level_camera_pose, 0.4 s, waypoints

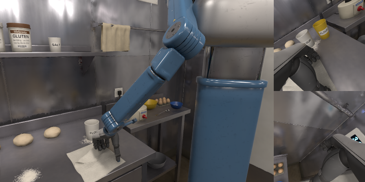R 452 -9 1690, 0 100 0, 13 0 99, 136, tips 21 -15 175, 30 148 177, 6 149 178, -18 150 173, -40 147 146. L -131 544 810, 10 99 10, 58 2 -81, 117, tips 21 3 176, 30 -135 178, 6 -134 178, -18 -130 172, -40 -132 153. Camera 1446, 0 24 97, 100 -1 0
R613498672500600500513500599136t500500500i500500500m500500500r500500500l500500500 L467636453510599510558502419117t500500500i500500500m500500500r500500500l500500500

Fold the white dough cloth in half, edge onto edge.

L470637456506599512576503435113t501497501i500501500m499501500r500502500l500501501
